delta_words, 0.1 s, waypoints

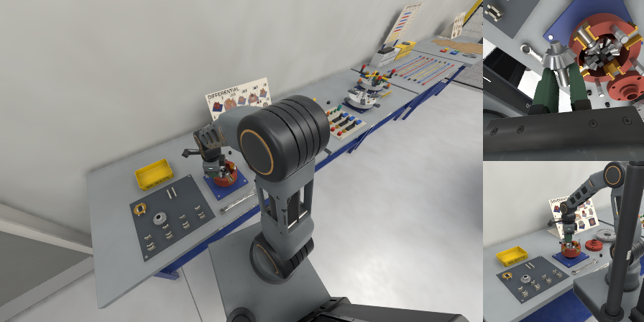R -111 543 387, -1 100 0, -1 0 100, 17. Base. Camera 1564, 0 77 63, 100 0 0

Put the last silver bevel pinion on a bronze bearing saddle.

R right 48 down 11 away 65 ccw 22 close 17 B500500500
